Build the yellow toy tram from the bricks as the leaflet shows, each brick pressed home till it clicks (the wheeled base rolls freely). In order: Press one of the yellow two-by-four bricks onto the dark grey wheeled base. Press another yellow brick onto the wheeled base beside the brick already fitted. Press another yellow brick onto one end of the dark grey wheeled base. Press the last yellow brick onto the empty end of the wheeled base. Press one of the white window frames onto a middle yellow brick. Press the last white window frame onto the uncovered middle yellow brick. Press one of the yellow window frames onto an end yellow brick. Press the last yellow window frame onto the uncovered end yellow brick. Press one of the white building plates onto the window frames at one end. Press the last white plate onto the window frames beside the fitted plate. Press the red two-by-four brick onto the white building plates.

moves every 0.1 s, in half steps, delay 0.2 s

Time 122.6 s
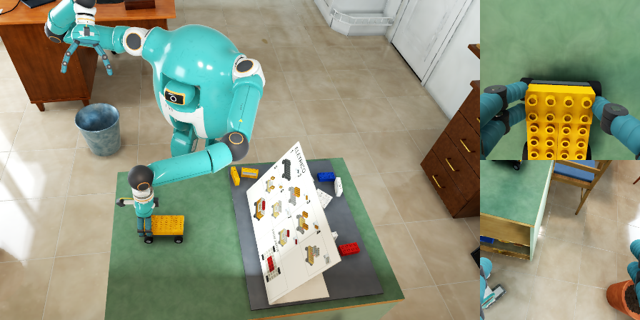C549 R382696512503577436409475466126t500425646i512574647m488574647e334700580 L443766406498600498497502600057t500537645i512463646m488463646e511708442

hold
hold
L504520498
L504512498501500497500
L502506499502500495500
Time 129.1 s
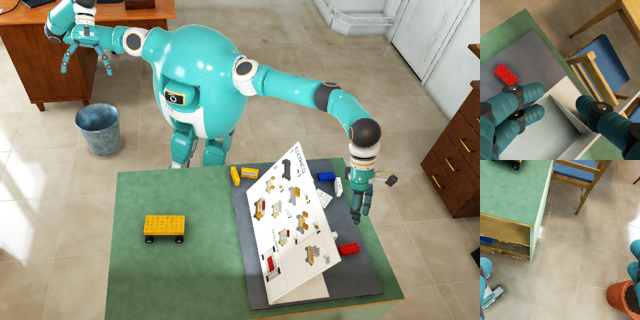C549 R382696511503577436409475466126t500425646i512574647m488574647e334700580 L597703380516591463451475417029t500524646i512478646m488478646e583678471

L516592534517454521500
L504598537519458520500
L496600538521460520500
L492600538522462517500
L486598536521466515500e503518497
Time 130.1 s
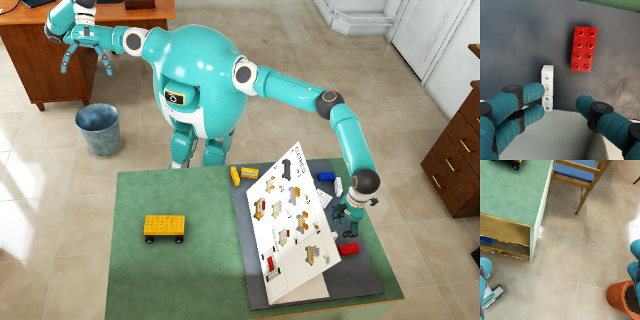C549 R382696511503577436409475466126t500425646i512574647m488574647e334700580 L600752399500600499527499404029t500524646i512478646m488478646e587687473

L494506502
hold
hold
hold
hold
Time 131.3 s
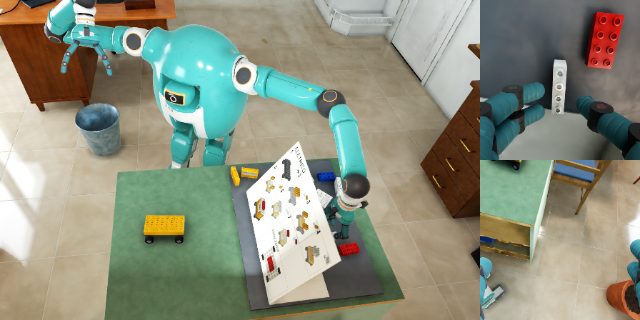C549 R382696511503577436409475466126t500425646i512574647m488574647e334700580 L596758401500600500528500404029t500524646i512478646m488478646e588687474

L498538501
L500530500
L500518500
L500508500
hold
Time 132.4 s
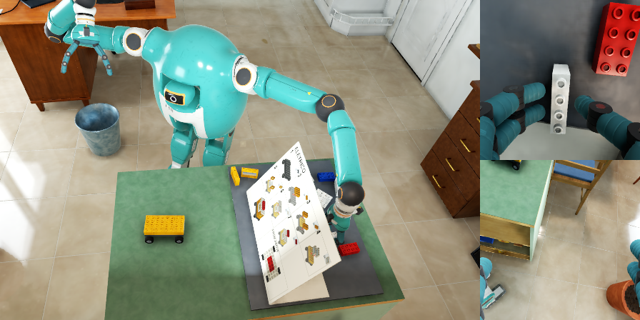C549 R382696511503577436409475466126t500425646i512574647m488574647e334700580 L595767401500600500528500404025t500521646i512479647m488480647e587690473

Lt500495500i500505500m500505500
Lt500495500i500505500m500505500
Lt500497500i500505500m500505500
Lt500494498i500504499m500504499
Lt500484492i500511495m500512495
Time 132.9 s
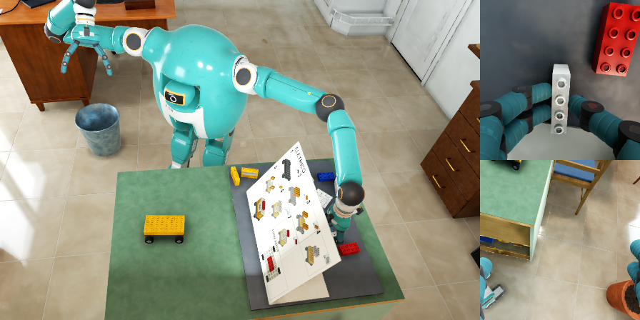C549 R382696511503577436409475466126t500425646i512574647m488574647e334700580 L595767401500600500528500404013t500516646i512485647m488486647e588690473

Lt500474486i500519491m500519491
L500492500t500473485i500520490m500521490
L500476500t500473485i500521490m500522489
L500456500
L500442500
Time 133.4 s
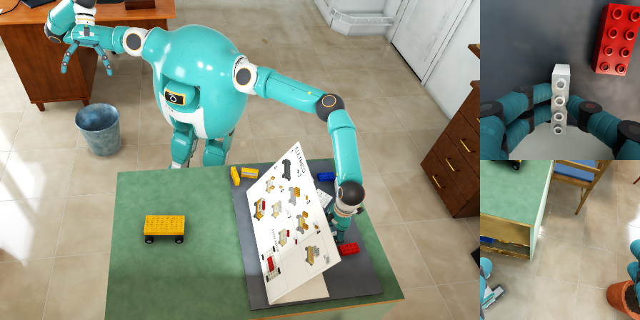C549 R382696511503577436409475466126t500425646i512574647m488574647e334700580 L595766401500600500528500404009t500513645i512487646m488487647e588690473

L500442500
L500454500
L501470502
hold
hold
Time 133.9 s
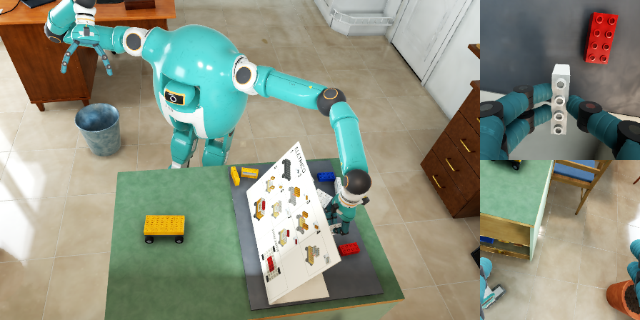C549 R382696511503577436409475466126t500425646i512574647m488574647e334700580 L595752401500600500528500404009t500513645i512487646m488487646e588685475

hold
L499500498
hold
B500497505
B501490515
B503483526
B504477535
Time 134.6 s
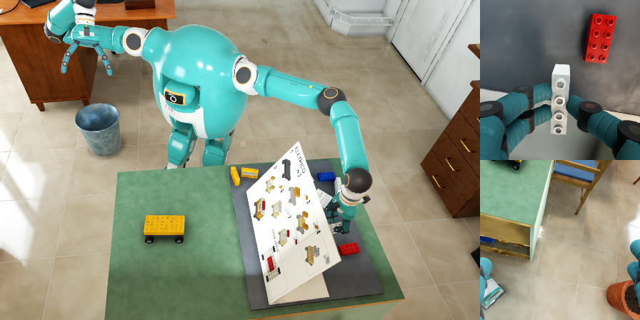C549 R382696511503577436410475465126t500425646i512574647m488574647e334700580 L596752402500600500529500404009t500513645i512487646m488487646e588685476

B505473542
B505469548
B506467552
B506467552
B506468550
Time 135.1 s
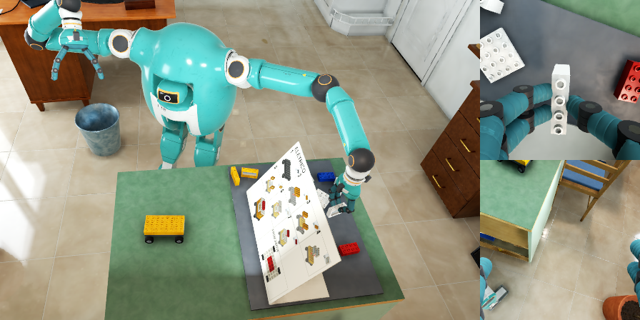C549 R376696502512577437415475453126t500425646i512574647m488574647e319700563 L603752423500600500542500409009t500513645i512487646m488487646e585685495

B505470547
B505474541
B504479533
B502485524
B501492513
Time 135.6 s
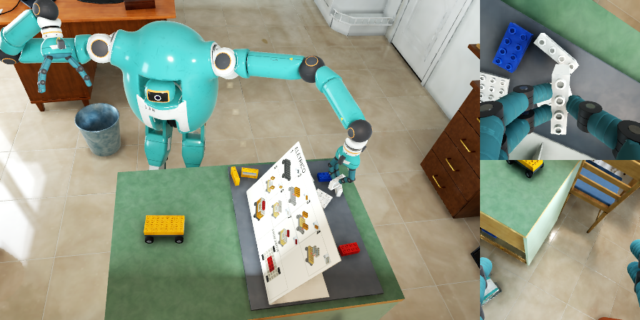C549 R370696488524577440425475438126t500425646i512574647m488574647e303700538 L608751453500600500558500418009t500513645i512487646m488487646e577685520

hold
hold
Lt500474486i500522490
hold
hold
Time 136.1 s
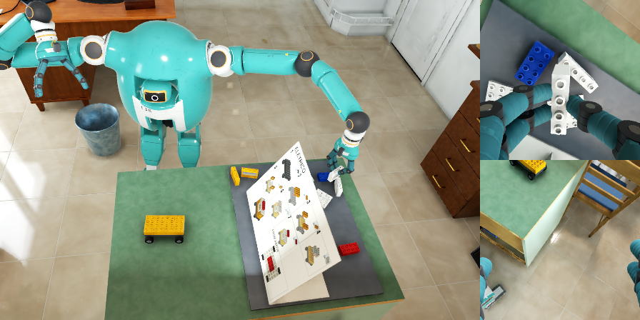C549 R370696484526577441428475435126t500425646i512574647m488574647e300700531 L609752460500600500561500421009t500513645i512487646m488487646e575685526

L491484482497502499500
L483464464495502498500
L472438457491504493500
L464418459487508490500
L458406461485510489500
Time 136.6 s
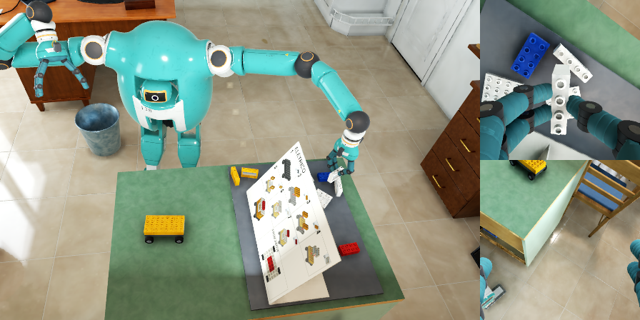C549 R370696485526577441428475435126t500425646i512574647m488574647e300700531 L607748456501600498561498420009t500513645i512487646m488487646e574685525

L457406459485510489500
L457408459485508491500
L457408457485508489500
L457408457485508489500
L455410458487510488500
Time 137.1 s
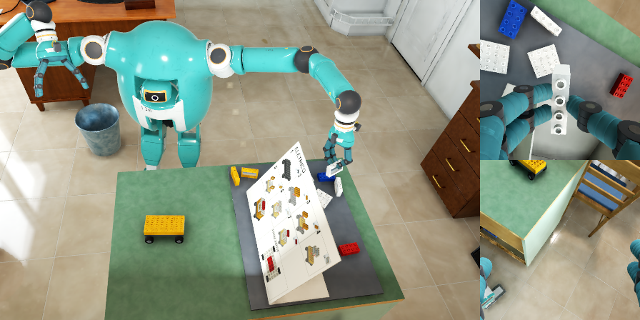C549 R370696485526577441428475435126t500425646i512574647m488574647e300700531 L596723444510598484553481417009t500513645i512487646m488487646e573680525

L453414459487508488500
L448418456485508491500
L438424454484508492500
L429434453484508493500
L417456456486506497500
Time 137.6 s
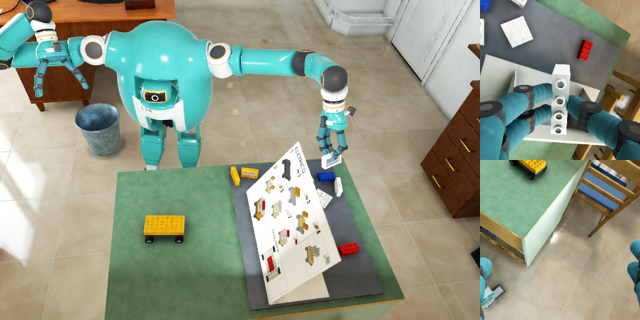C549 R370696484526577441428475435126t500425646i512574647m488574647e300700531 L583699432518593469543464417009t500513645i512487646m488487646e570678516

L408482460487504501500
L402512466491502506500
L403536475495502509500e493508483
L404548483501504508500
L402550488507508506500
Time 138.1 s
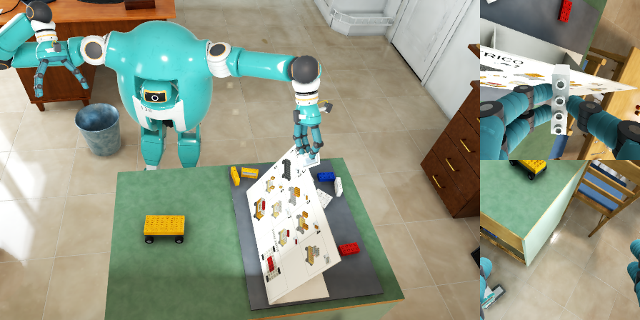C549 R370696485526577441428475435126t500425646i512574647m488574647e300700531 L560690420518589457539454420009t500513645i512487646m488487646e565679506

L401552491510510504500
L402552492512510504500
L403550494514512503500
L403550496516514502500
L402550497518514501500
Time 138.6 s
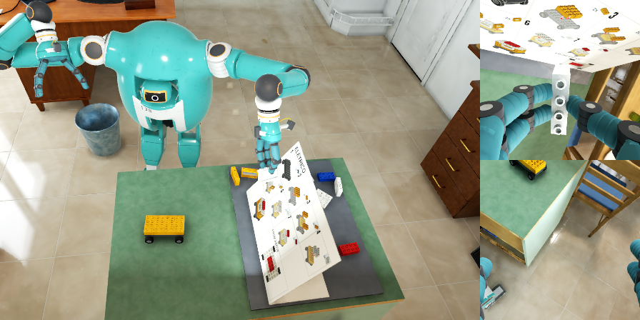C549 R370696484526577441428475435126t500425646i512574647m488574647e300700531 L533704417511592462535461415009t500513645i512487646m488487646e560683497

L402550497518514501500
L402552499520516501500e448510452
L402552499518516501500e449502458
L402550499518514501500
L402552499519514503500t500475487m500523489
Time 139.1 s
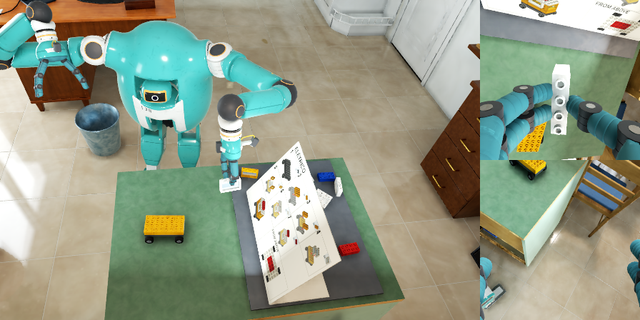C549 R370696484526577441428475435126t500425646i512574647m488574647e300700531 L506718416506597477523476406009t500513645i512487646m488487646e548688483

L402552499519516503500
L404552498517516504500
L406554497514514503500
L411552493512512504500
L417554486508508503500
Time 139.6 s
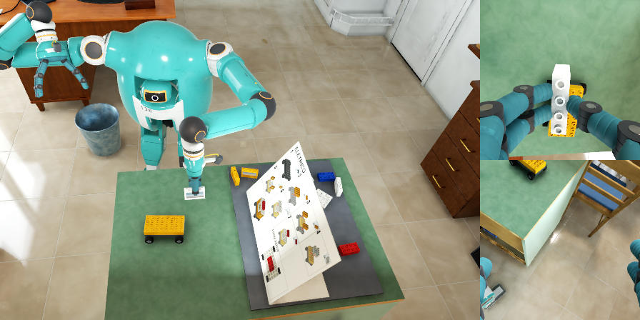C549 R370696484526577441428475435126t500425646i512574647m488574647e300700531 L479732416502600493510493401009t500513645i512487646m488487646e530692471

L426552483505504502500
L444544484
L460532486
L479516491
hold
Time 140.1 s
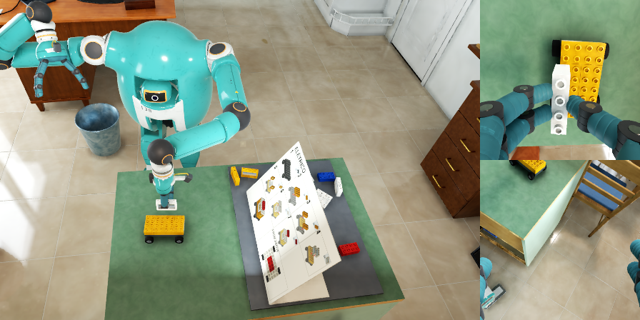C549 R370696484526577441428475435126t500425646i512574647m488574647e300700531 L458746413500600501504501400009t500513645i512487646m488487646e510699465

L502500499
hold
hold
L500500500
L502504499
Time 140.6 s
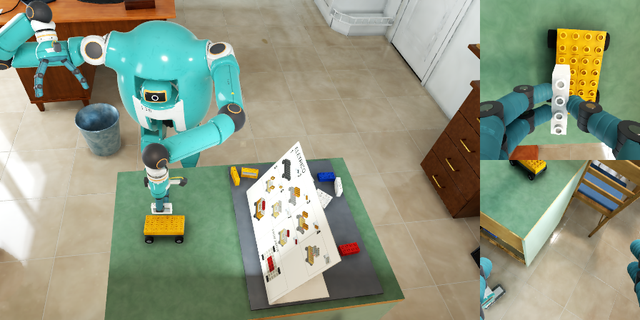C549 R370696484526577441428475435126t500425646i512574647m488574647e300700531 L455748412500600500504500400009t500513645i512487646m488487646e508699465

L506512500504502498500
L508520499506502500500
L506526498
L502524499503500501500
L501520502
L500512500
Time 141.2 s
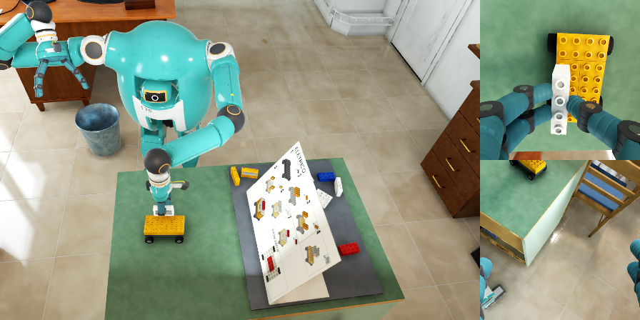C549 R370696484526577441428475435126t500425646i512574647m488574647e300700531 L457752412500600503503503400009t500513645i512487646m488487646e507701465

L500506500
hold
hold
hold
L502500499502500499500
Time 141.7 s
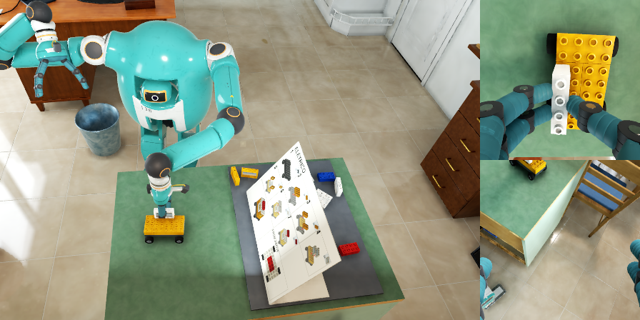C549 R370696485526577441428475435126t500425646i512574647m488574647e300700531 L457755412500600504503504400009t500513645i512487646m488487646e507703465

hold
hold
L500502500500502500500
L500504500
L500506500
L500506500
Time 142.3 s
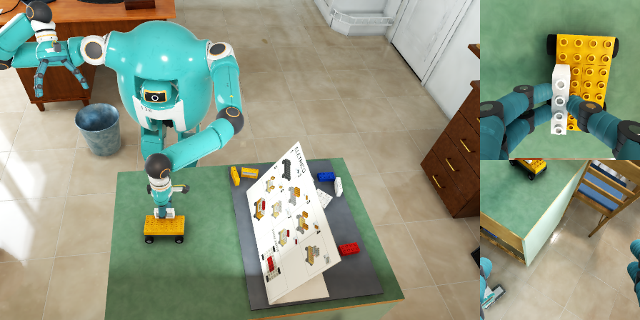C549 R370696485526577441428475435126t500425646i512574647m488574647e300700531 L457755412500600505502505400009t500513645i512487646m488487646e507703465

L500508500
L500510500
L500514500
L500516500
L502518499
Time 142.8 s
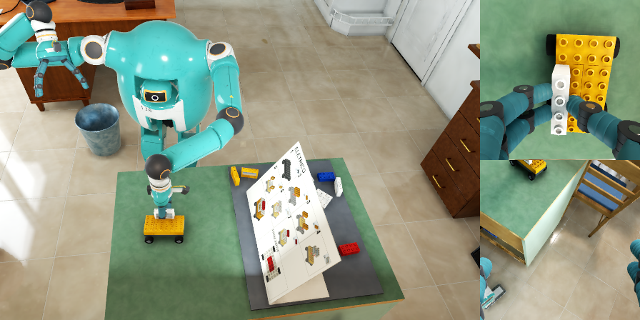C549 R370696485526577441428475435126t500425646i512574647m488574647e300700531 L457756412500600504502504400009t500513645i512487646m488487646e507703465

L502518499
hold
hold
L502512499
L502508499
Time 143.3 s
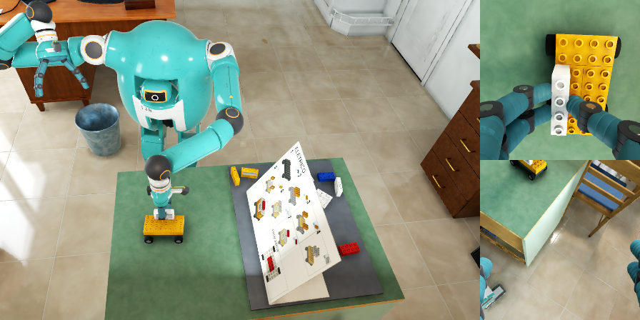C549 R370696485526577441428475435126t500425646i512574647m488574647e300700531 L456757412500600504502504400009t500513645i512487646m488487646e506704465

L502504499
L502502499
hold
hold
hold
L502502499t500487495i500512495m500512495
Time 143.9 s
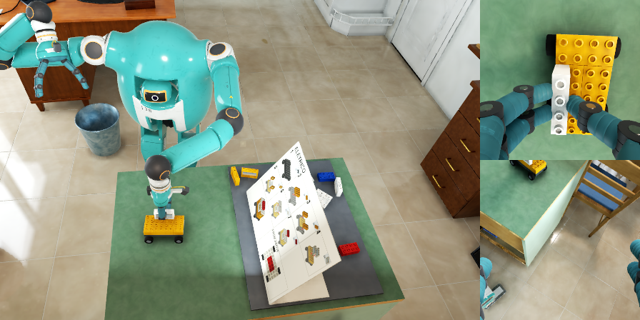C549 R370696485526577441428475435126t500425646i512574647m488574647e300700531 L457757412500600505502505400009t500513645i512487646m488487646e506704465

L502500499t500499500i500501500m500501500
Lt500501500i500499500m500499500
L500500500t500502500i500497500m500498500
L500500500t500503499i500497499m500497499
L500494500t500508500i500493500m500492500
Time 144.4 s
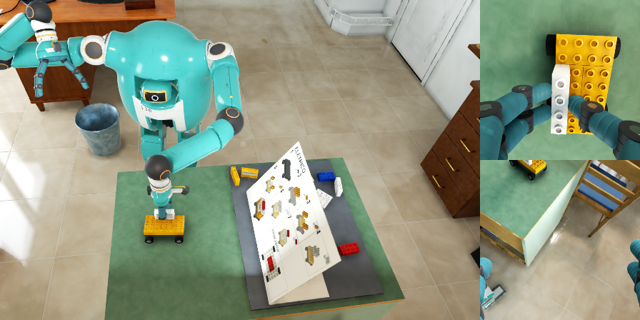C549 R370696485526577441428475435126t500425646i512574647m488574647e300700531 L457757412500600505502505400013t500515645i512485647m488485647e507704465

L503474501t500508500
L509454501498502501500t500505500
L537442500496510500500t500502500
L565440502490518497500
L585442502487522494500
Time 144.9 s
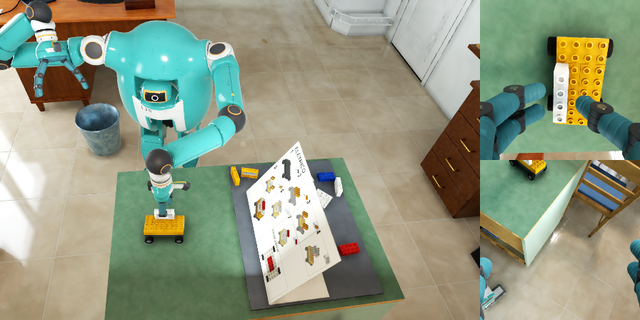C549 R370696485526577441428475435126t500425646i512574647m488574647e300700531 L458750412500600503500503400029t500523645i512478647m488478647e508701465

L591448502487524494500
L593450501487524494500
L594450503486524493500
L594450503488524492500
L593452501488524492500
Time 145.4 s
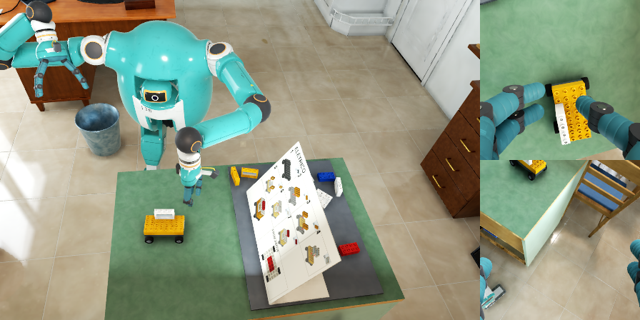C549 R370696484526577441428475435126t500425646i512574647m488574647e300700531 L482734412504599491479492403029t500524645i512478647m488477647e528693470

L591450502487522490500
L591450502487522490500
L594450503487524490500
L594452503488524487500
L594450503488522487500
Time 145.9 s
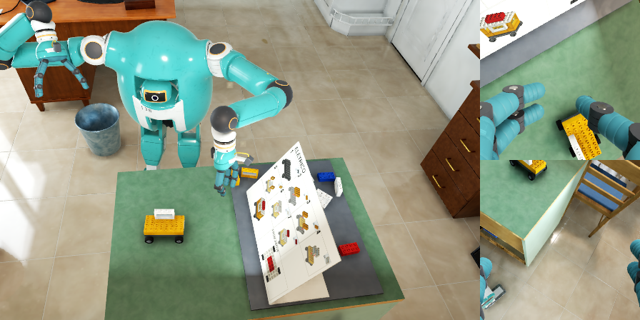C549 R370696485526577441428475435126t500425646i512574647m488574647e300700531 L508720412509597477457483411029t500524645i512478647m488477647e545686481

L593452501488522487500
L594454503490522487500
L597456506492522486500
L598458508491522484500
L599464509493522483500
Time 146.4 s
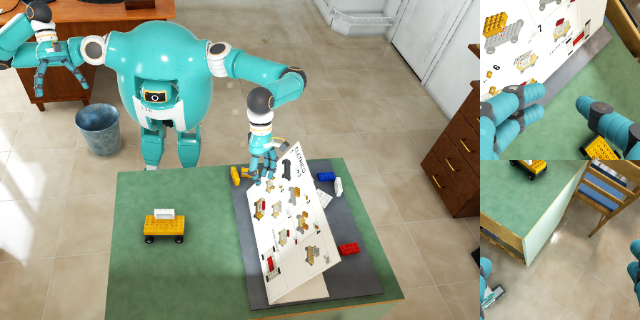C549 R370696485526577441428475435126t500425646i512574647m488574647e300700531 L534707413514593465437481425029t500524645i512478647m488477647e557681494

L600470513498522484500
L599476516500522483500
L600488522504520483500
L600502528508520484500
L594522535512522487500
